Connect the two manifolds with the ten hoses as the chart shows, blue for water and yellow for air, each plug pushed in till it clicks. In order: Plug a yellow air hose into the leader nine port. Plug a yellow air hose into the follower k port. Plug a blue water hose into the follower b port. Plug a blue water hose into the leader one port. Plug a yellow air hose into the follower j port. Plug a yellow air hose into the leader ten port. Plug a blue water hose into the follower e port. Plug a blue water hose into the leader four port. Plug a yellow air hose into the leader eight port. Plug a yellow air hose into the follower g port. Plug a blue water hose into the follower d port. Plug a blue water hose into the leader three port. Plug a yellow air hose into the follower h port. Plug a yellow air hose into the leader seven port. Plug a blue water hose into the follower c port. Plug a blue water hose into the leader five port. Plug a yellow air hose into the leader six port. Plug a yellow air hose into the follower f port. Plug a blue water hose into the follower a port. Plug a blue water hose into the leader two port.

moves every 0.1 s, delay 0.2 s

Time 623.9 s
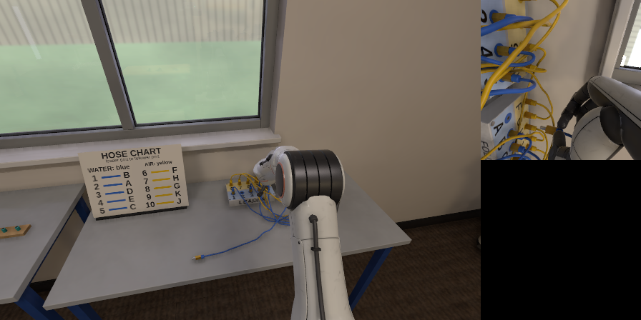C534 R556654461577552537459495591000t525551656i526578657m509564589r485561579l469559572e528560322

hold
R500508499499500502500
R500518499497500504500
R500523500497500505500
R500521500497500504500
R500523499
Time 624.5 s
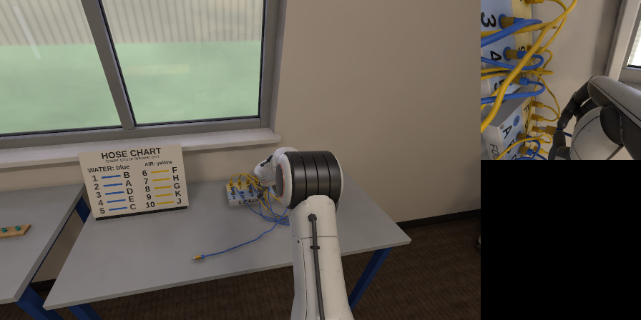C534 R556660461575556535460497591000t525551656i527578657m509564589r485561579l469559572e528561324

R500521499500500501500
R500516499
R501509499
R501505498
R500504498
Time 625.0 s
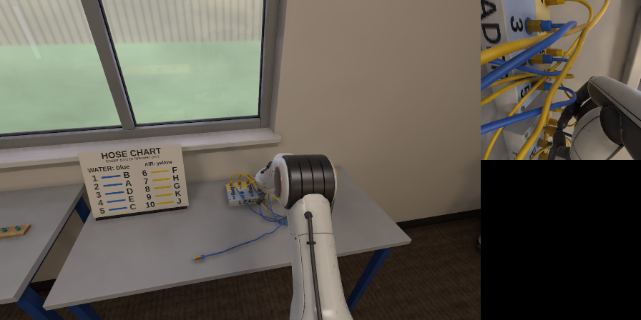C534 R556671461574559534460497592000t525551656i527578657m509564589r485561579l469559572e528566328

R500502499
hold
hold
hold
R500503499
R500506499501500500500
